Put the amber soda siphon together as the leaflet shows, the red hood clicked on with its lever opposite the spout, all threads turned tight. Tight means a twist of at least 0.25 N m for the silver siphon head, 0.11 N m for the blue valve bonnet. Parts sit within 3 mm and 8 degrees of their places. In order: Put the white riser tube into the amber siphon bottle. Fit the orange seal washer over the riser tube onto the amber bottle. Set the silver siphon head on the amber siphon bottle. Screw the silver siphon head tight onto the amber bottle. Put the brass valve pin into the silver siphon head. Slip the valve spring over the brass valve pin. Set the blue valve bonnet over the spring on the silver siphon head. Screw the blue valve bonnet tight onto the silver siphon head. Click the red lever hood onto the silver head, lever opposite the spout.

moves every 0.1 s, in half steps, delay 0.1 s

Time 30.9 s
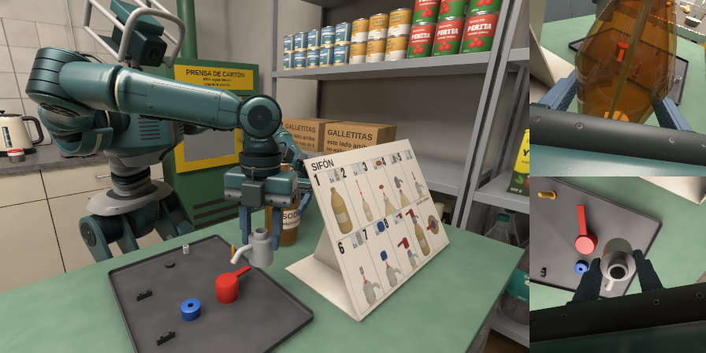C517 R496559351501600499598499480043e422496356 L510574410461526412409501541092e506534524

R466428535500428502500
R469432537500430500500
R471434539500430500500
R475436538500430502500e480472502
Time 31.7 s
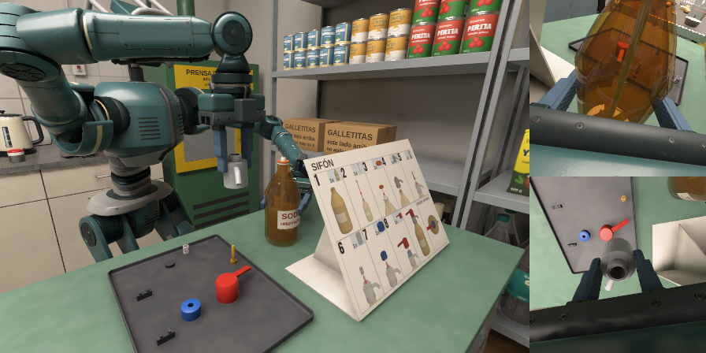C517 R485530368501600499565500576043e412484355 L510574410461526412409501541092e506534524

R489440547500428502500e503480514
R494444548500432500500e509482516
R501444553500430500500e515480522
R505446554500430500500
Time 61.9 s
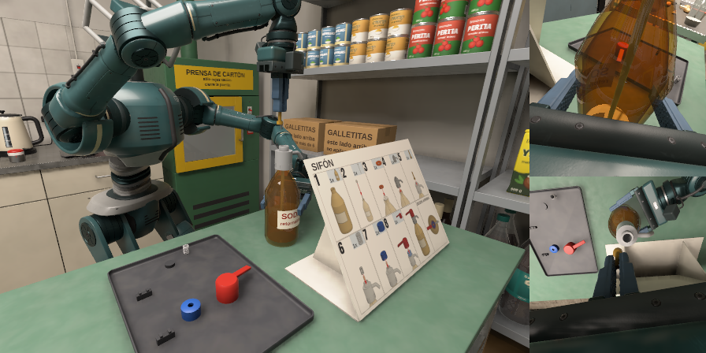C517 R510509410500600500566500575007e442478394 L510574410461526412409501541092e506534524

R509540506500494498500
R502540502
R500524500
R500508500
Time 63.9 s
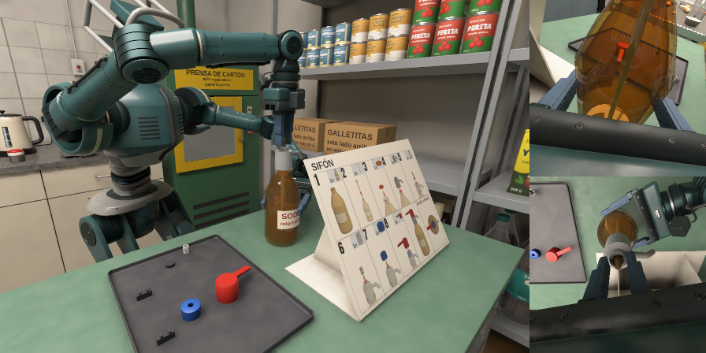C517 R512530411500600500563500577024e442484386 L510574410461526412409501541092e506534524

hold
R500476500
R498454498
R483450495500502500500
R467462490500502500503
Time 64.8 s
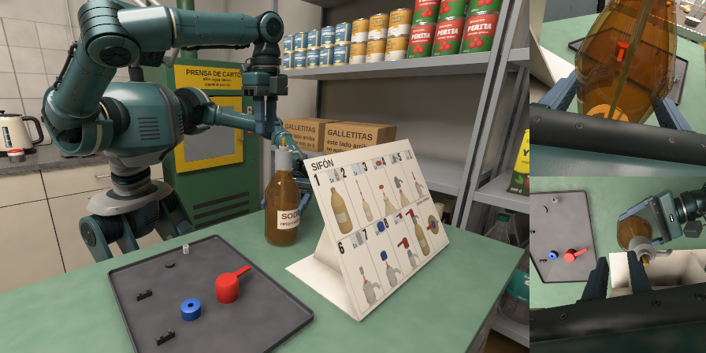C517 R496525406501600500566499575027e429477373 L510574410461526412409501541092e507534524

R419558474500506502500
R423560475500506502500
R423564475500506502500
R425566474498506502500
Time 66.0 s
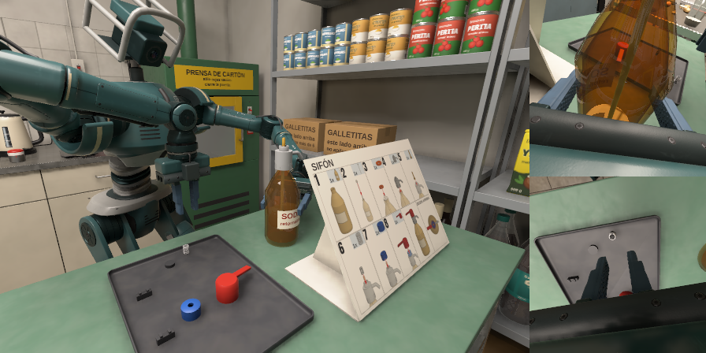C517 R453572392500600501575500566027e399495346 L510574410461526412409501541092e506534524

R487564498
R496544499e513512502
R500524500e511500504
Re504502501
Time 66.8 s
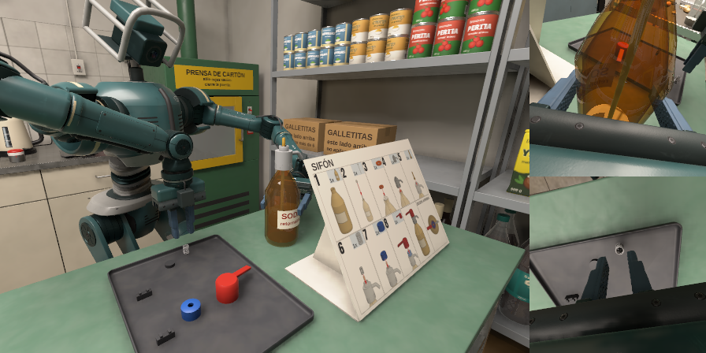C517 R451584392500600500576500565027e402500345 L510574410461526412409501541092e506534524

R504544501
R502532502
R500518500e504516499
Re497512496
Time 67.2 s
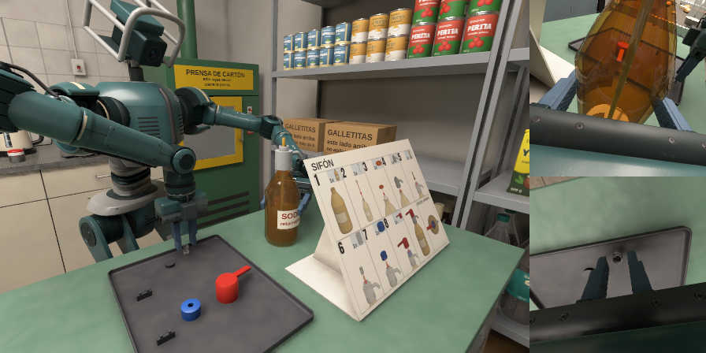C517 R452591392500600500576500565027e405504345 L510574410461526412409501541092e507534524

hold
R500500500
hold
R500500500500500500473
hold
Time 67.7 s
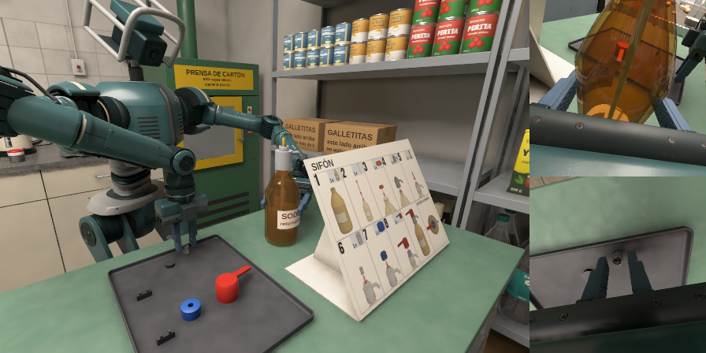C517 R452592392500600500576500565027e404505345 L510574410461526412409501541092e506534524

hold
hold
hold
hold
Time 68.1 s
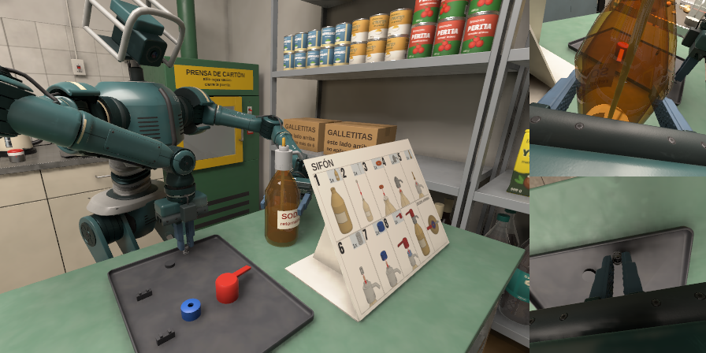C517 R452591392500600500576500565013e404504345 L510574410461526412409501541092e506534524

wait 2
R500476500
R502448500500496500500
R513424503498486500500
R524410507498478502500
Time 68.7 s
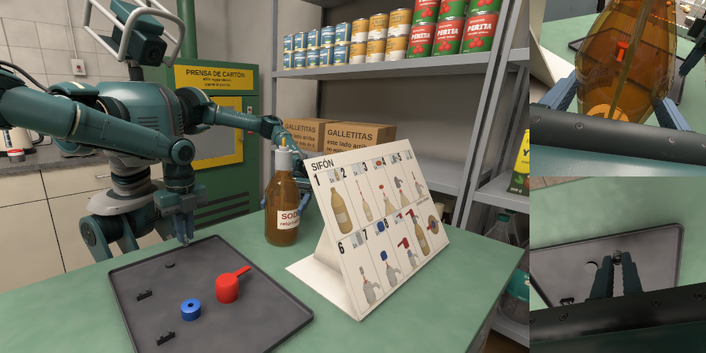C517 R453581392500600500573500569013e402500345 L510574410461526412409501541092e506534524

R535406511500472502500e509454516
R544406514500468500500e519454521
R552408516500464500500e528460525
R555412519500464500500
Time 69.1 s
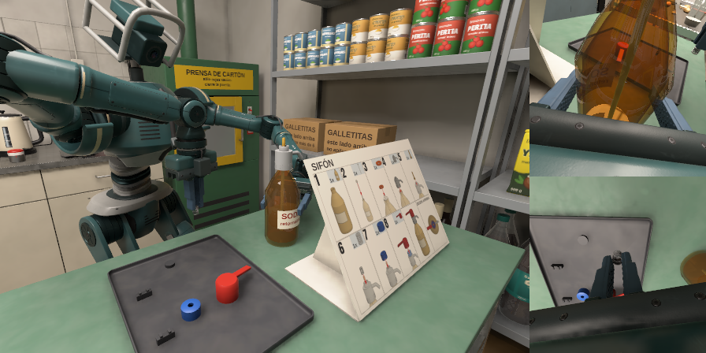C517 R462561395500600500555500584013e406491349 L510574410461526412409501541092e506534524

R557418519500464500500
R557422517500464500500
R559422519500464500500
R559424521500464500500
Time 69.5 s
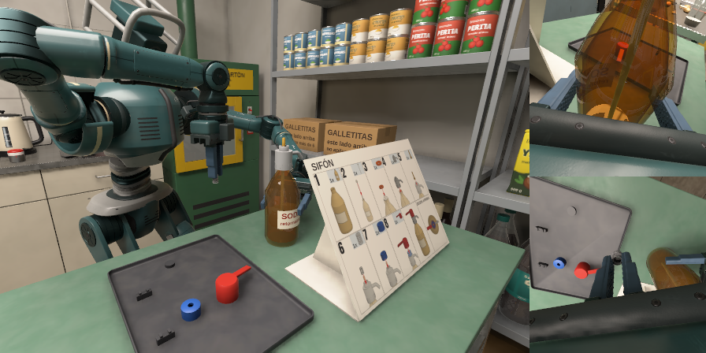C517 R474543399500600500530500595013e414485356 L510574410461526412409501541092e507534524

R561428518500464500500
R561428518500464500500
R564428522502464500500
R568428523500464498500
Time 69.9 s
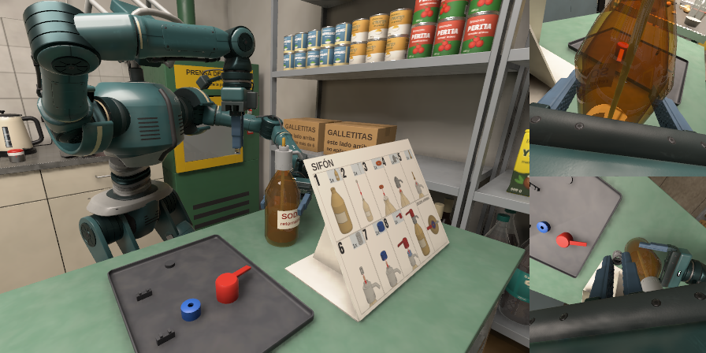C517 R488526403499600500503500600013e425481366 L510574410461526412409501541092e507534524

R572428522500464498500
R574430524500464500500
R574440524500468500500
R572458522500474498500
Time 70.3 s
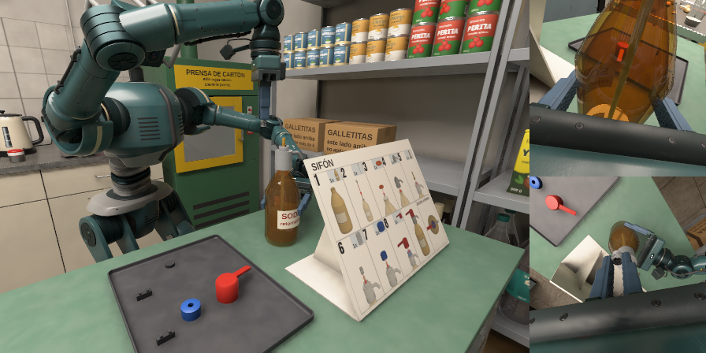C517 R503511408499600500477499597013e437479383 L510574410461526412409501541092e507534524

R557492517500480498500
R537524511500486498500
R519540502500492498500
R506540499500496500500
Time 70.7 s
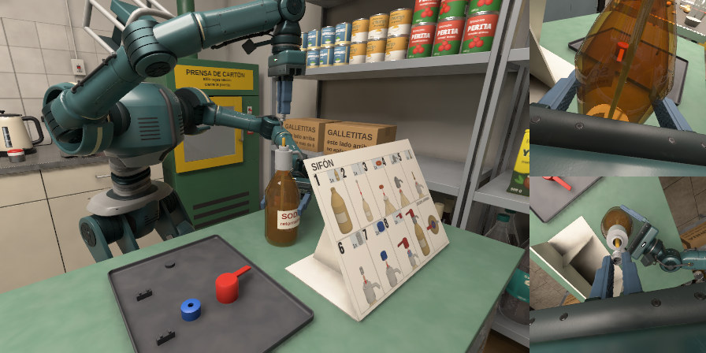C517 R512513411500600500466500594013e444482392 L510574410461526412409501541092e507534524

R500526500500498500500
R500510500
hold
hold
R500514500498500498500
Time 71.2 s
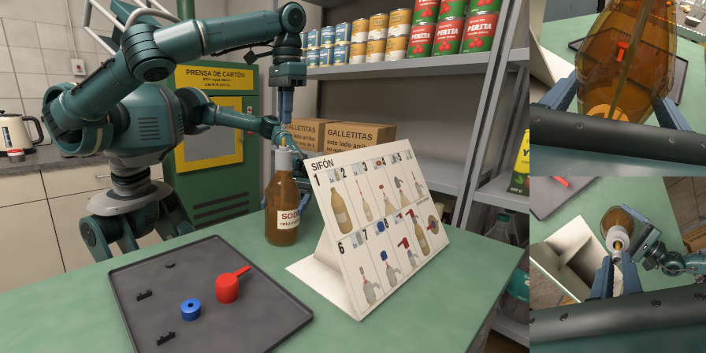C517 R512517411500600500465500594013e444483391 L510574410461526412409501541092e507534524

R498530502497500496500
R498536500e492502479
R498536500500500498500e494504483
R500534500
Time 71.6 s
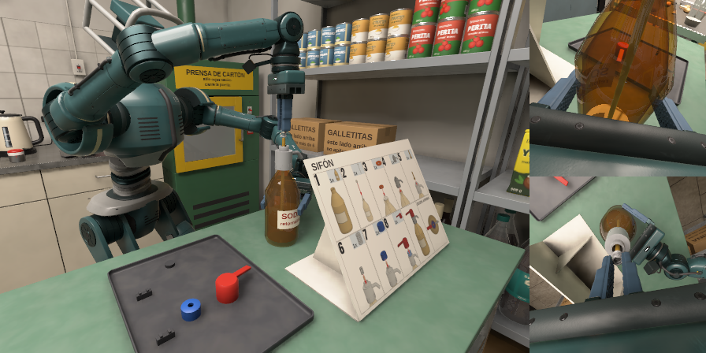C517 R512523411501600498465502594013e442484387 L510574410461526412409501541092e507534524

R500534500
R500528500
R498524500
R498514500
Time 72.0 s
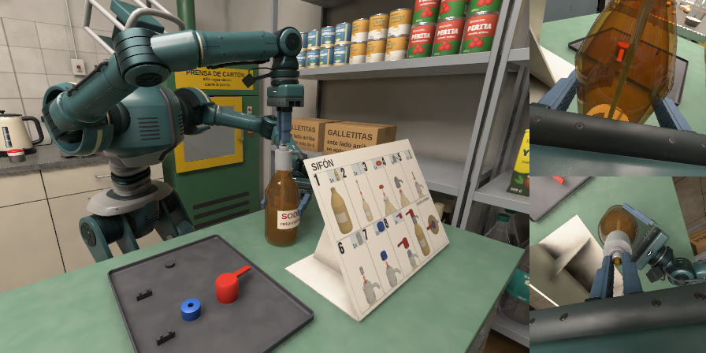C517 R512529411502600498465502594013e443486385 L510574410461526412409501541092e507534524

R498506500500500502513
hold
hold
R500502502500500500500
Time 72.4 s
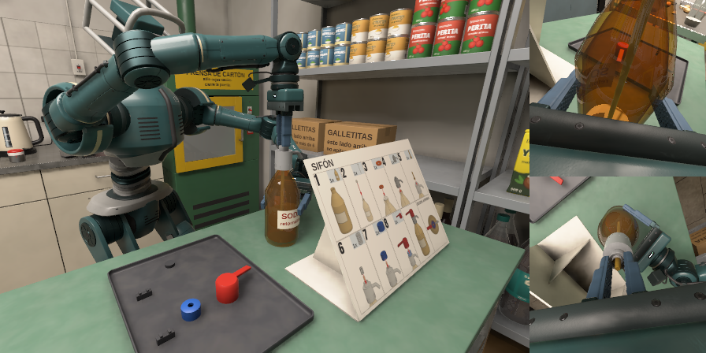C517 R512531411501600498465502594026e443487384 L510574410461526412409501541092e507534524

hold
hold
hold
R500474500
R500452498500496500500
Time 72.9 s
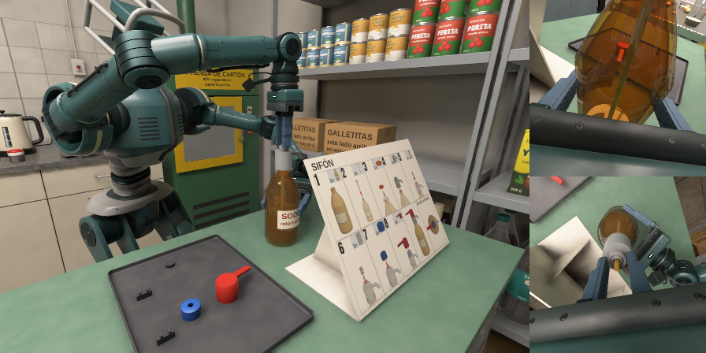C517 R512530411501600498465502594026e443486385 L510574410461526412409501541092e506534524

R491446484500490500500
R479458466500486500520
R466482442500478500500
R455512428500472500500
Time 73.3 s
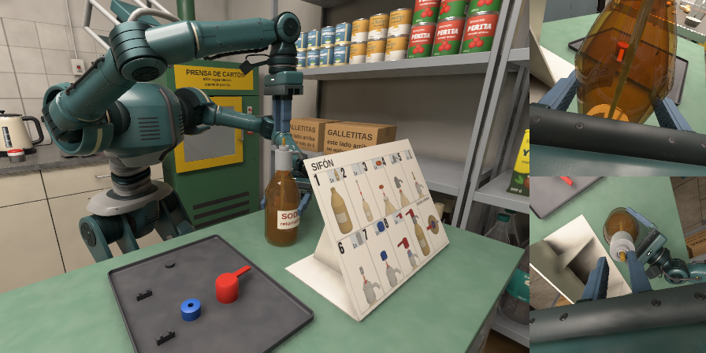C517 R508520406502600498457502590036e438483380 L510574410461526412409501541092e507534524

R449532419500470500500
R449542419500468502500
R451548422500466502500
R454552426500464502500
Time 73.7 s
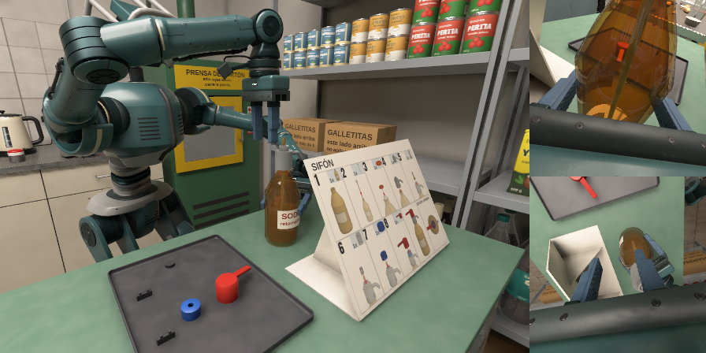C517 R497528389502600499437502578046e426488363 L510574410461526412409501541092e507534524

R455552430500464500500
R455554430500464500500e445528450
R457554431500464502500e446526458
R457556431500464502500
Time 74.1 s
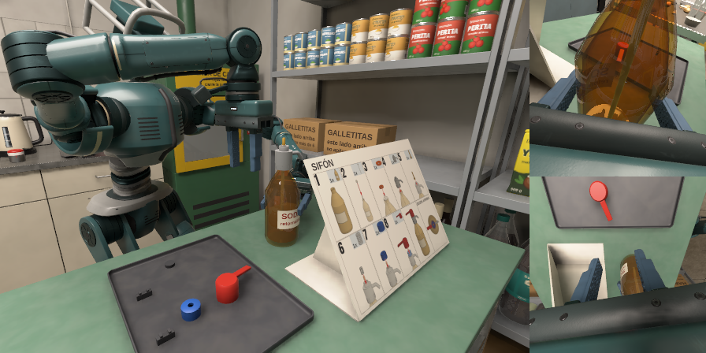C517 R487539373502600499418502557046e414494352 L510574410461526412409501541092e506534524

R458560433500464502500
R458562433500464500500
R458566433500464500500
R459570437500464500500
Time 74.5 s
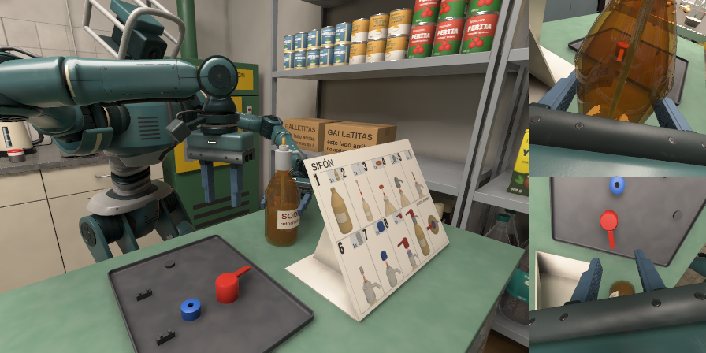C517 R478553359501600500406501533046e403503345 L510574410461526412409501541092e506534524

R461576441500466502500
R464580444498468502500
R473582457498472500500
R481584469500476500500e487528495
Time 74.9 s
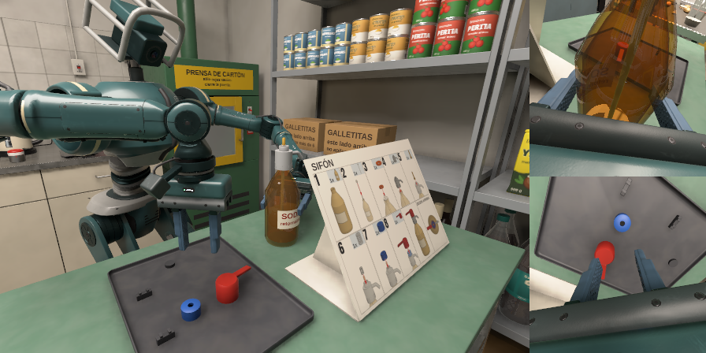C517 R470570346500600500400500509046e395511342 L510574410461526412409501541092e506534524

R491570484500486500500e498518498
R497546496
R500524500500498500500
R500510500
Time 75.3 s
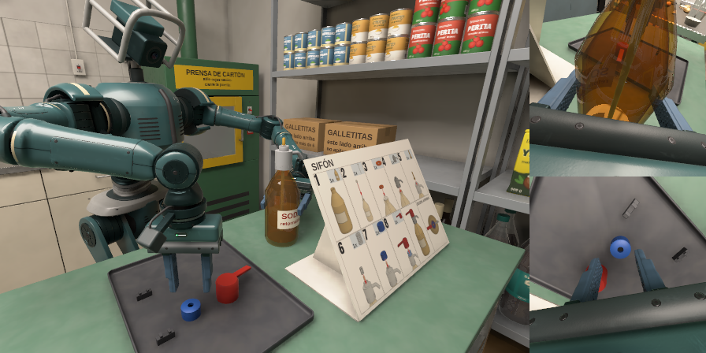C517 R467583343500600500400500499046e395514341 L510574410461526412409501541092e507534524

hold
hold
R496514503500500498500
R495530503
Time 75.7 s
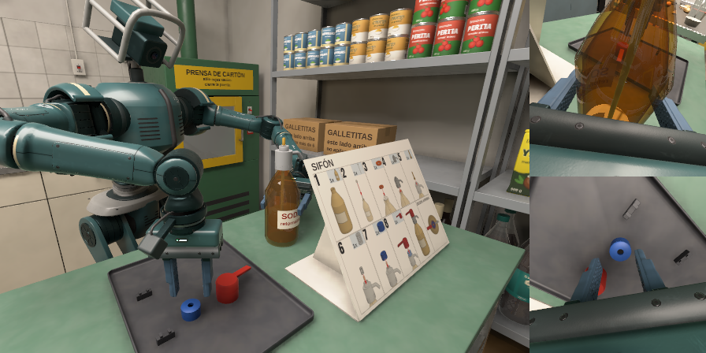C517 R468584343500600500400500499046e395515341 L510574410461526412409501541092e507534524

R495536503
R498532502
R500528500
R498524500
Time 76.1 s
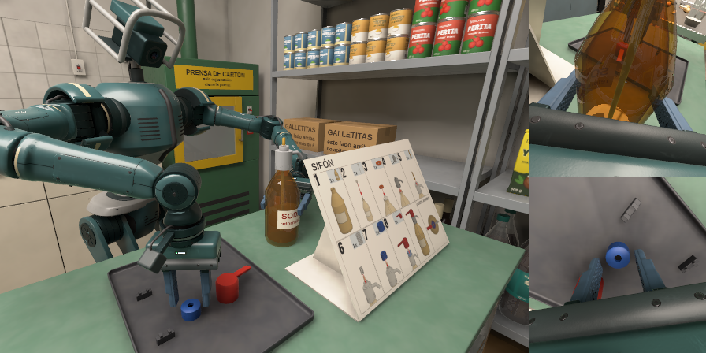C517 R467591344500600500400500499046e395517341 L510574410461526412409501541092e507534524

R500514500
hold
hold
R500500500500500500460
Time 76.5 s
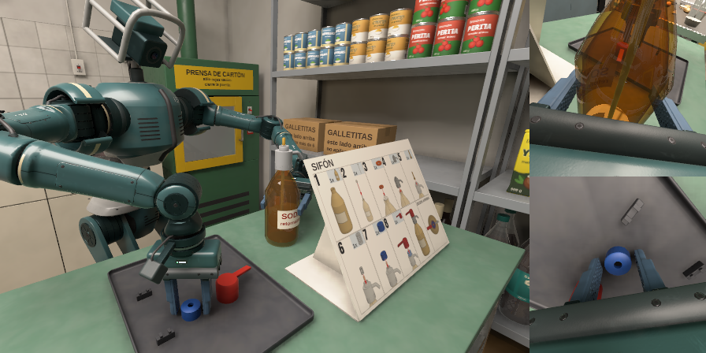C517 R467594344500600500400500499046e395518341 L510574410461526412409501541092e507534524

R500500500500500500460
R500500500500500500460
R500500500500500500466
hold
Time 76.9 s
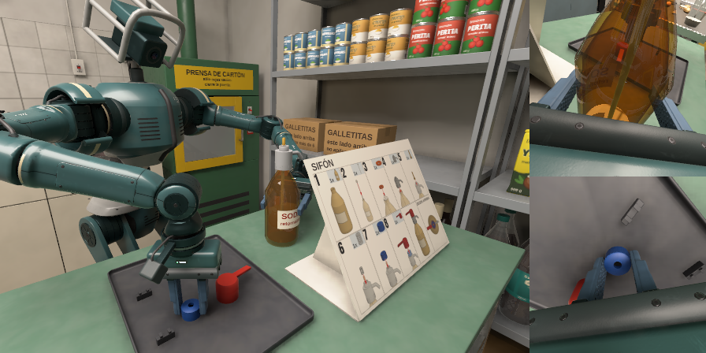C517 R467594344500600500400500499034e395518341 L510574410461526412409501541092e507534524

hold
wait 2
R500476500
R500448502500496500500
R506424511500486500500
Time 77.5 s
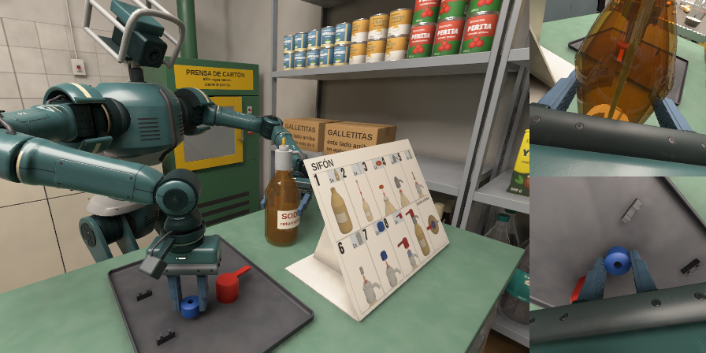C517 R467588344501600500400501498034e394516341 L510574410461526412409501541092e507534524

R515412523498476500500
R526410536498468500500
R532410545500464500500e531460510
R533414550500462502500
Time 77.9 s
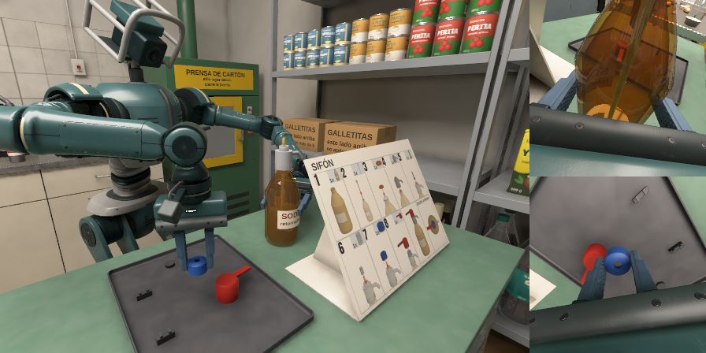C517 R472569351501600499403501476034e398509342 L510574410461526412409501541092e507534524

R536418554500460502500
R538420557500458500500
R541422559500456500500
R539426559500456500500
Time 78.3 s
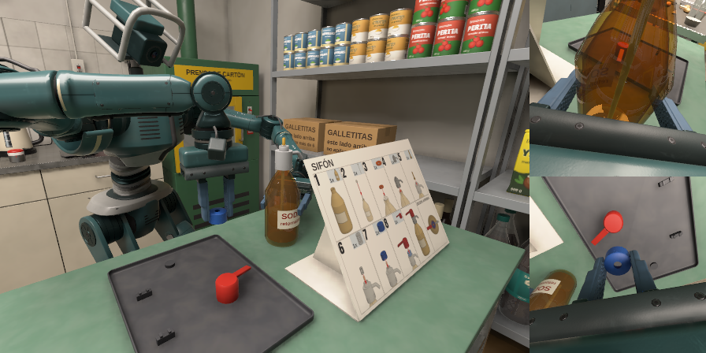C517 R480551363500600499415500447034e408502347 L510574410461526412409501541092e506534524

R541426563500456500500
R541428563500456500500
R543428563500456500500
R544430565500456500500e553460550
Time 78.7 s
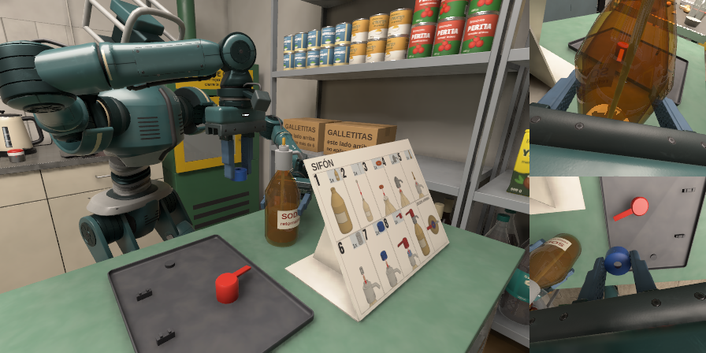C517 R489535377500600499438500422034e419495355 L510574410461526412409501541092e506534524

R544430566500456500500
R544430566500458500500
R544434566500458500500
R545438568500460500500
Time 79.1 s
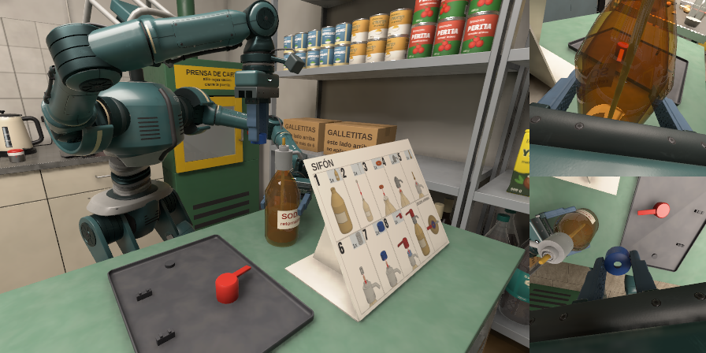C517 R499520391500600499466500406034e431487368 L510574410461526412409501541092e506534524

R547440572500462500500
R547452570500466498500
R544468566500470498500
R535498552500476500500
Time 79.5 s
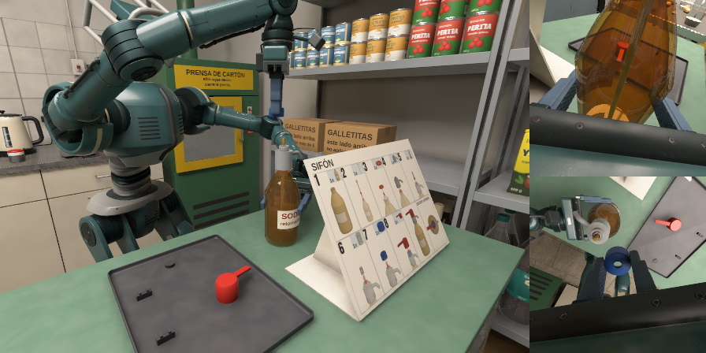C517 R509509406500600500492500400034e442483388 L510574410461526412409501541092e506534524

R523524534500484500500
R513540516500490500500
R503540505500494498500
R500526500
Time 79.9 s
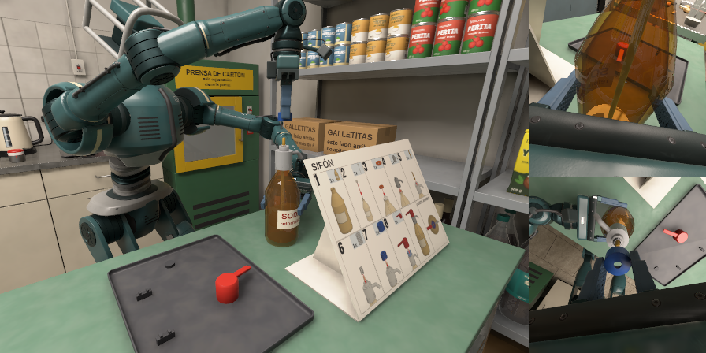C517 R512516411500600499501499400034e445486390 L510574410461526412409501541092e507534524

hold
hold
hold
R500518500502500502500
R500534500
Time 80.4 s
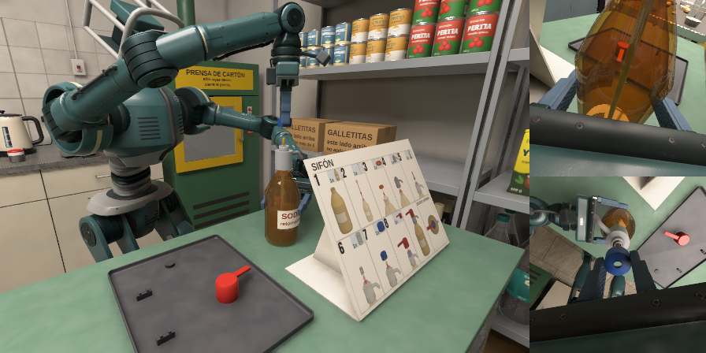C517 R512517411501600499501499400034e445487388 L510574410461526412409501541092e506534524

R500538500
R498534500
R498532500
R500530500
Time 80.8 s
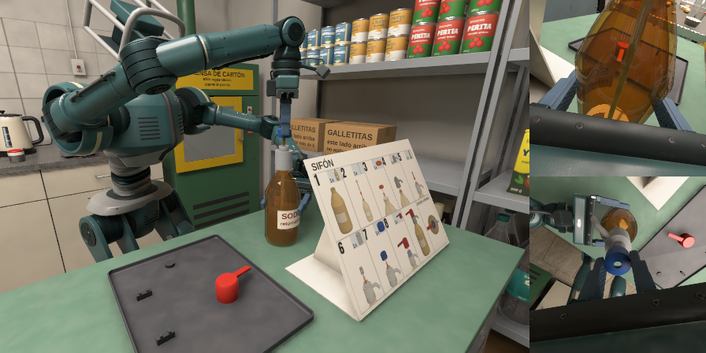C517 R512525411500600500501500400034e445491385 L510574410461526412409501541092e506534524

R500528500
R500522500
R500512500
R500504500500508500500
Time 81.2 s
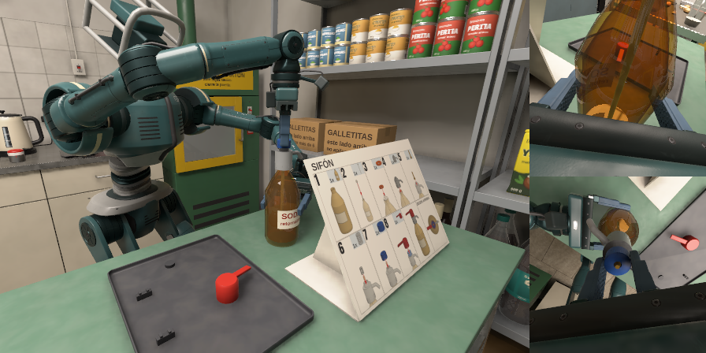C517 R512530411500600500501500400034e445493384 L510574410461526412409501541092e507534524

R500504500500548500500
R500504500500592500500e496490501
R500504502500614502500
R500504502500618502500
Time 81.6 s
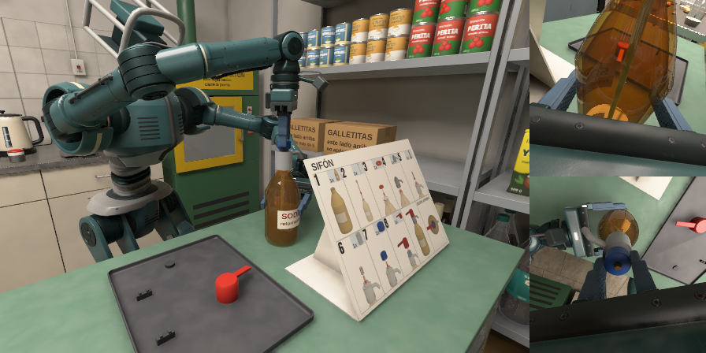C517 R512530411500600500457500410034e444491384 L510574410461526412409501541092e507534524

R500504502500616500500
R500504500500616500500
R500504500500618502500
R500504500500618502500e497486505
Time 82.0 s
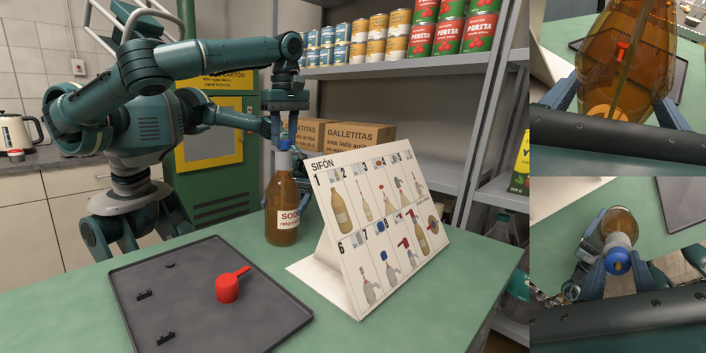C517 R512530411501600500403501475034e444490384 L510574410461526412409501541092e507534524

R500504502500616500500
R500504500500618502500
R500504500500618502500
R500504500500618502500
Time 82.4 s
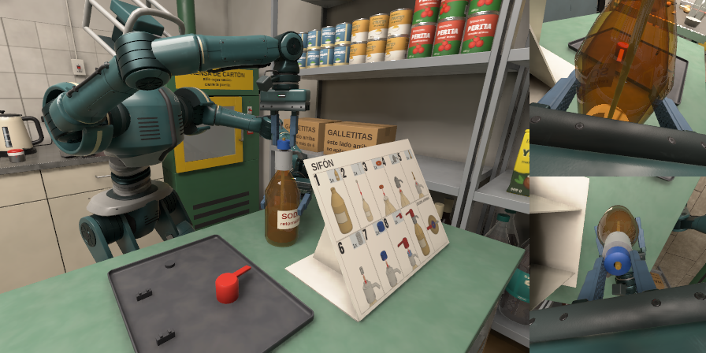C517 R512530411501600500418501558034e443487385 L510574410461526412409500541092e507534524

R500504500500618502500
R500506500500620502500
R500506500500616502500e498484511
R500506500500618502500
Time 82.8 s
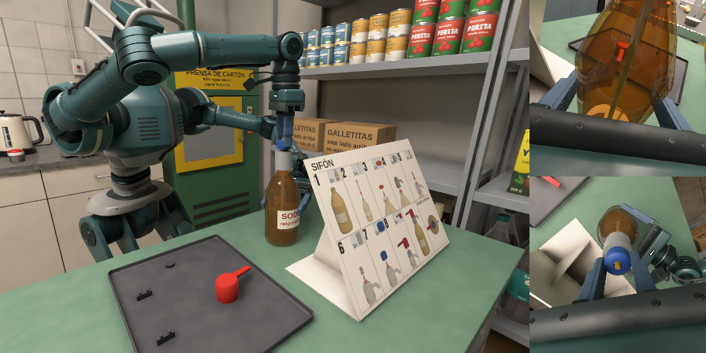C517 R512530411501600499492501600034e442484387 L510574410461526412409500541092e507534524

R500506500500618502500
R500506500500618502500
R500506500500618502500
R500506500500616502500
